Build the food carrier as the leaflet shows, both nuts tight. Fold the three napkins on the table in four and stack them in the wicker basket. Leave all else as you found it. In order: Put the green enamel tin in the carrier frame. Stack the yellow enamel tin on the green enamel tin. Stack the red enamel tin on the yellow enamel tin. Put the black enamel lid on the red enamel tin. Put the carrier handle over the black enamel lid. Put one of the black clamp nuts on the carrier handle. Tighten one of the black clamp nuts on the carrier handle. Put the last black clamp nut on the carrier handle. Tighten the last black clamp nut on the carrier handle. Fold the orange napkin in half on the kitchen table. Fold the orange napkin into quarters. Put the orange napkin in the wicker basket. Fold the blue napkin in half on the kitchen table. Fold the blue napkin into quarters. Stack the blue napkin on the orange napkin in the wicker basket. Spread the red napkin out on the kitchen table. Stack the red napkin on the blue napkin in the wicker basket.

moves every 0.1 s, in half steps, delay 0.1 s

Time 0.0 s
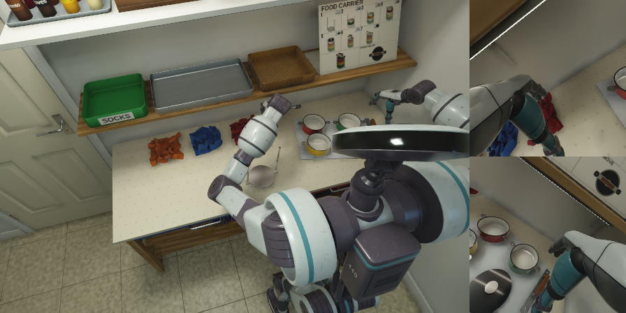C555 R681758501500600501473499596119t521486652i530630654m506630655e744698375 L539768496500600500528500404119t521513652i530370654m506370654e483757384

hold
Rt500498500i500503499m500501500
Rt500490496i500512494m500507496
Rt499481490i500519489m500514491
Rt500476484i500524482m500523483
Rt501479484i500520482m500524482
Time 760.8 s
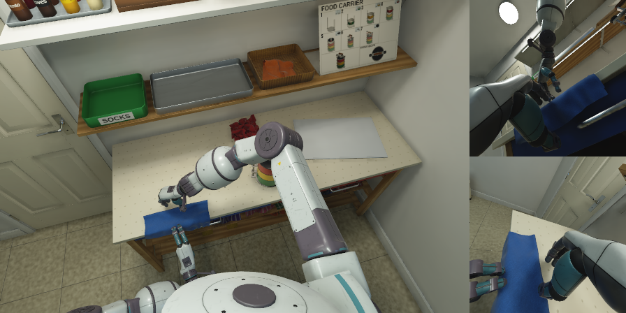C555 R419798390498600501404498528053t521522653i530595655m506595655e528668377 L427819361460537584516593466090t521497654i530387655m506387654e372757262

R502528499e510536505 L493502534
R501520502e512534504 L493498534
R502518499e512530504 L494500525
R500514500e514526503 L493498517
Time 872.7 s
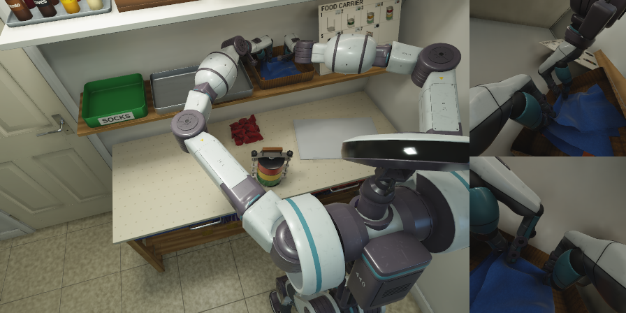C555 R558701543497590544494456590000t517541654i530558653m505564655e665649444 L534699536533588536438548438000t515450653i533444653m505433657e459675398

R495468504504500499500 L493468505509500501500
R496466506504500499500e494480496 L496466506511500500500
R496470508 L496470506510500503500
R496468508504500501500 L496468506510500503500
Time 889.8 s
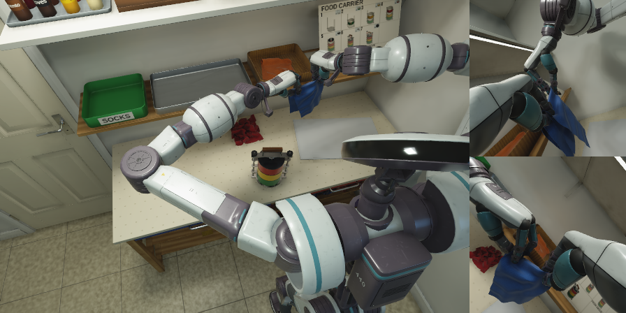C555 R578681474509594533449476583000t517541654i530558653m506563654e702633420 L557692467555574539440567457000t517450652i531434655m505427656e428675360

Li498479499m501488498
Lt500508500i499491499m500494499
Lt500501501i500499500m500497500
hold
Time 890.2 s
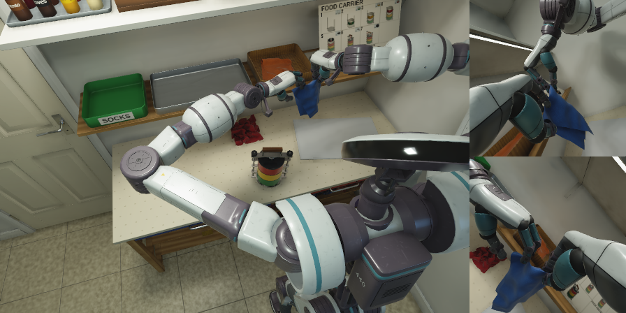C555 R578680474509594533449476583000t517541654i530558653m506563655e703633420 L557693468554574539440567457040t522472653i530411654m506412654e428675360

hold
Lt500499500m500501500
hold
hold
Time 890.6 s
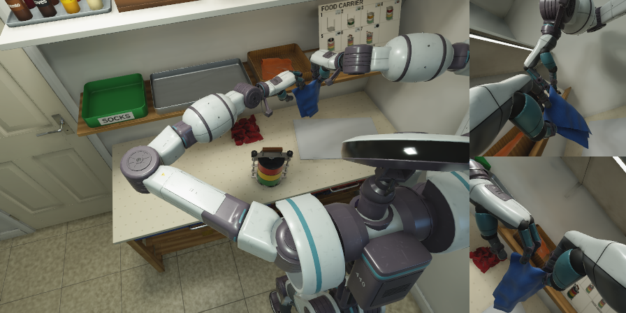C555 R578680474508594533449476582000t517541654i530558653m506563655e703633420 L557693468554574539440567457038t522471654i530413654m506413655e428675360

hold
L499500498
L495504498
L490508495
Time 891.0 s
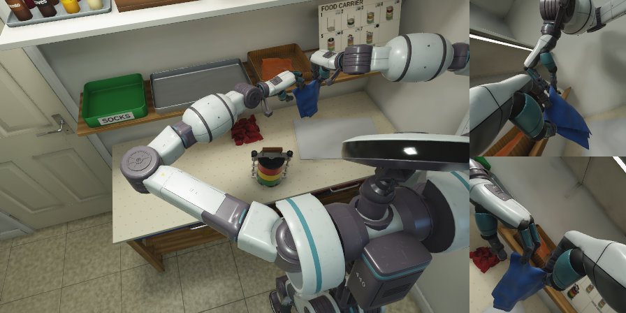C555 R578680474508594533449476582000t517541654i530558653m506563655e703633420 L556693467554574539440567457037t522471653i530413654m506413654e428675360

L482510492
L476508487500498500500e490496478
L474504486498494501500e485474471
R499498498 L474500486499492503500
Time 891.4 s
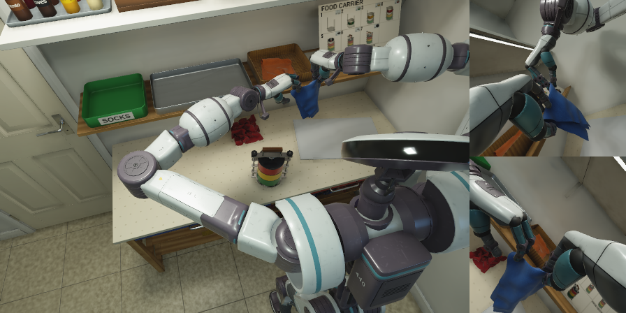C555 R578680474508594533449476582000t517541654i530558653m506563655e703633420 L552695466554574540440567456037t522471653i530413654m506413654e426676356

Re499492498 L474500486499490503500
L473500489499490503500t500502500i500498500m500498500
L476498492497488503500t500505500i500494500m500494500e493442475
Re499504503 L478508491495486504500t500509500i500491500m500491500e494442479
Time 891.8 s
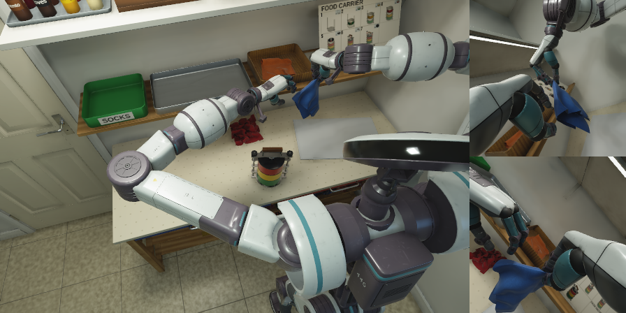C555 R578679473508594533449475582000t517541654i530558653m506563655e703631419 L547693463550575543442566452038t522471653i530413654m506413654e423667349

L485496495494486500500t500511500i500489500m500489500e491484480
L495486498490484495500t500512500i500489500m500489500
L499498498485482493500t500511500i500490500m500490500
L498492501487480492500
